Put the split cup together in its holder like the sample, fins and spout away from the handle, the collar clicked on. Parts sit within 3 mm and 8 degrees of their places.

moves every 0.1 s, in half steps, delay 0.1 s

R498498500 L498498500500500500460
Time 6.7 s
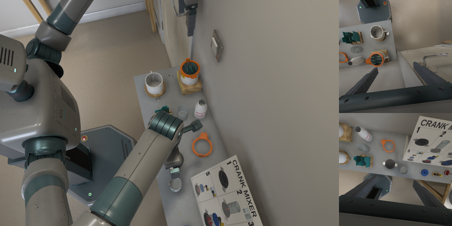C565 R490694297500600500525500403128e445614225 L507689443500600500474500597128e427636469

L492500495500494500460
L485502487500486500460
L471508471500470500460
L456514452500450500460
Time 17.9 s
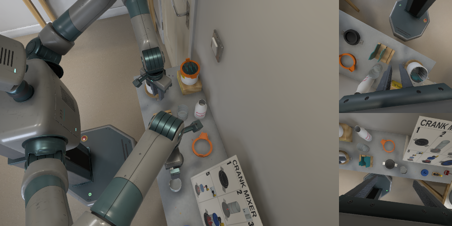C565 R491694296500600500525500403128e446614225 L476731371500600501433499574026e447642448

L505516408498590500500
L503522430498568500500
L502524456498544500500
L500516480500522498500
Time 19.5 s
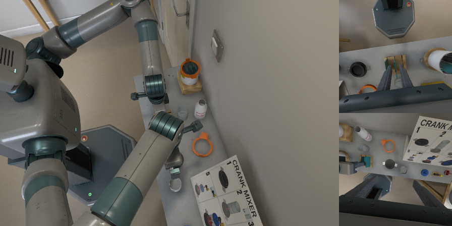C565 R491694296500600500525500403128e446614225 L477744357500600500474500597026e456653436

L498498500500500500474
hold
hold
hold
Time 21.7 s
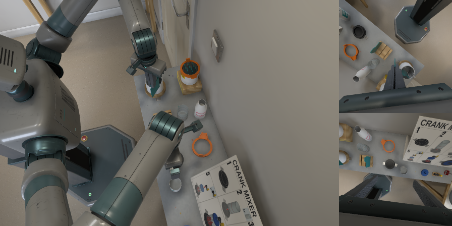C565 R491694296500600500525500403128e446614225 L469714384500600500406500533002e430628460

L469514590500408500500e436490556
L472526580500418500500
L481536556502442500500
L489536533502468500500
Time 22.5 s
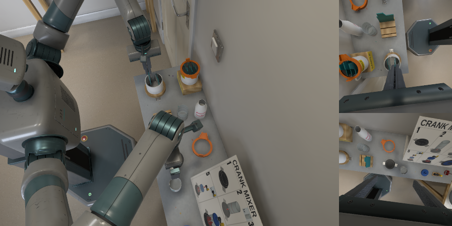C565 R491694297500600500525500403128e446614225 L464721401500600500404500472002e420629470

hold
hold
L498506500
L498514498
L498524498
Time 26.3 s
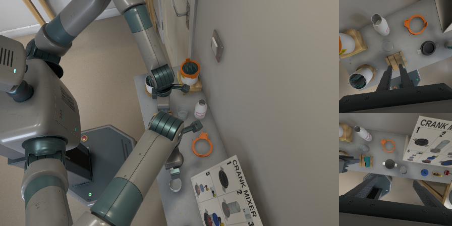C565 R491694296500600500525500403128e446614225 L486733355499600501513501401026e446622417

L513520469498470498500
L505514488
hold
hold
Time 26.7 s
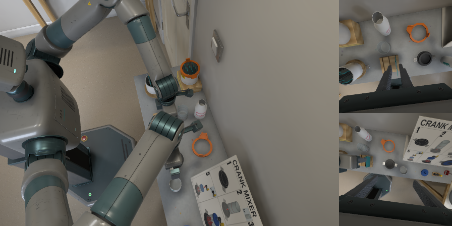C565 R491694297500600500525500403128e446614225 L488735351500600500526500403026e448623412

L498498500
L498498500500500500500
hold
hold
L496508502
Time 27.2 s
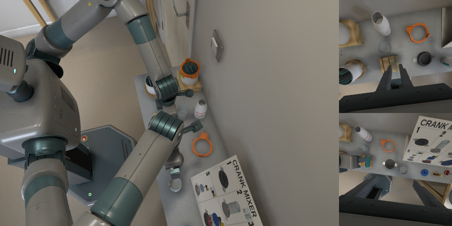C565 R491694296500600500525500403128e446614225 L488736351500600500526500403026e448623411

L496518502
L496532500
L496538500
L496536500
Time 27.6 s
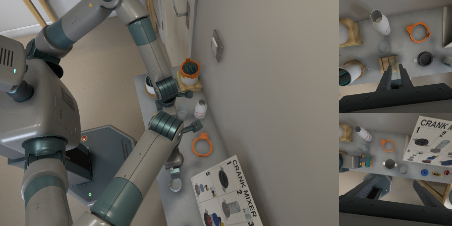C565 R491694296500600500525500403128e446614225 L488739351500600500526500403026e449625411

L496528502
L498516502
hold
hold
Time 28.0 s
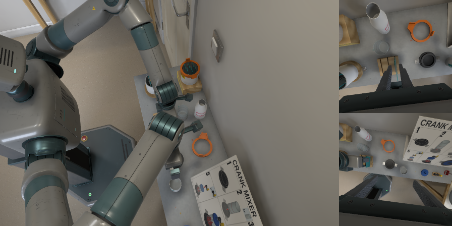C565 R491694296500600500525500403128e446614225 L487744351500600500526500403026e450627410

L498498502500500500474
hold
L498500500
hold
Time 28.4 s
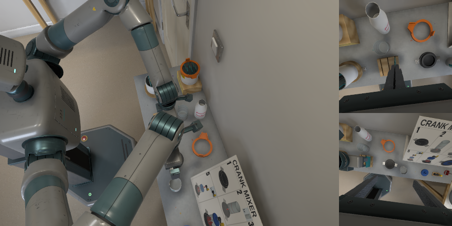C565 R491694296500600500525500403128e446614225 L488744351500600500526500403002e451627410

hold
L498500502
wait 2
L498486502
L498466502
L498430502
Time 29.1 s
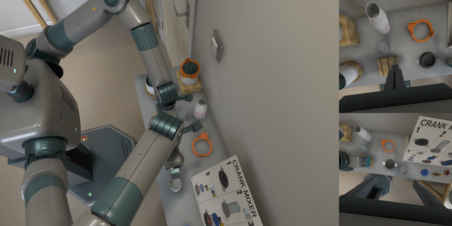C565 R491694296500600500525500403128e446614225 L488742351500600500526500403002e450627410

L495398506500504500500
L490378521500516500500
L482374542500534500500
L471396570500558500500e455472592
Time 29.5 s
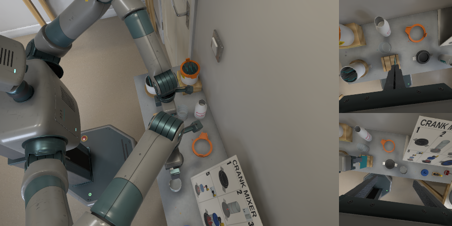C565 R491694296500600500525500403128e446614225 L487724353500600500518500402002e443619417

L463424595500580502500e459490613
L460456609500592502500
L457476614500598502500
L457488616500600500500
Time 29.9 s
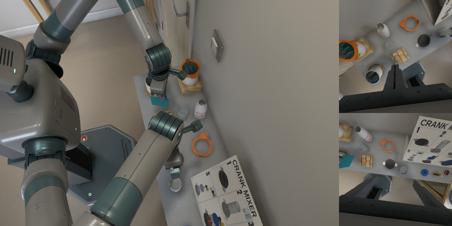C565 R491694297500600500525500403128e446614225 L481714370500600500469500405002e436618437

L455492616502600500500
L455496616502600500500e453544620
L455498614502598502500e451548612
L460512607502590502500e454552602
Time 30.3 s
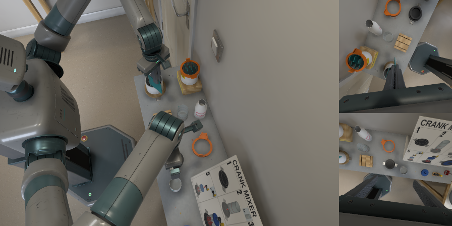C565 R491694296500600500525500403128e446614225 L474713389500600500422500438002e428625459

L465528591500578502500e462554587
L476538562500556500500e478546558
L485538535502532500500
L493526515502514500500
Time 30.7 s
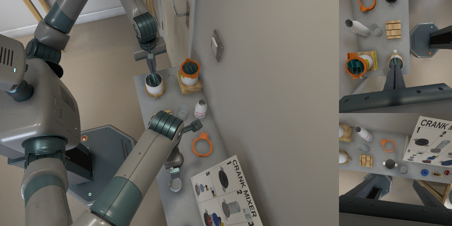C565 R491694297500600500525500403128e446614225 L469719402500600500404500470002e423633471

L496512504
hold
hold
hold
L498506500
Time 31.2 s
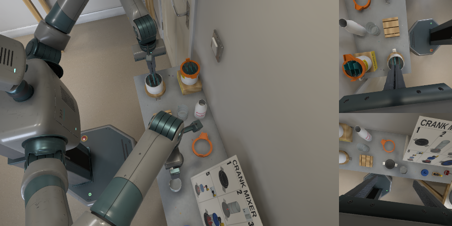C565 R491694297500600500525500403128e446614225 L469721402500600500404500472002e423634471

L498514500
L498524500
L498532500
L498544500
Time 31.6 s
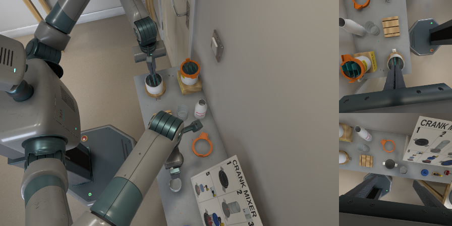C565 R491694297500600500525500403128e446614225 L469724402500600500404500472002e425636471

L496556500
L496568502
L498570500e522536500
L498562500e520530498
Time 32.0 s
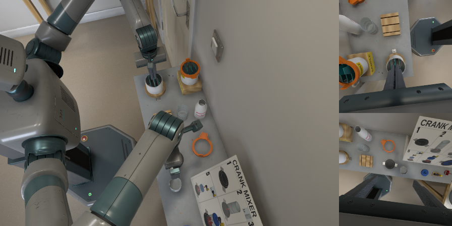C565 R491694297500600500525500403128e446614225 L469735402500600500404500472002e428641471

L498550500
L498534500
L498524500
L498514502
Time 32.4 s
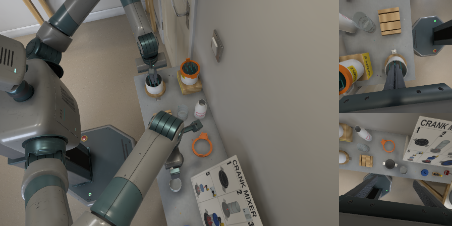C565 R491694297500600500525500403128e445614225 L469742402500600500404500472002e430645471

hold
hold
hold
L498500500500500500510
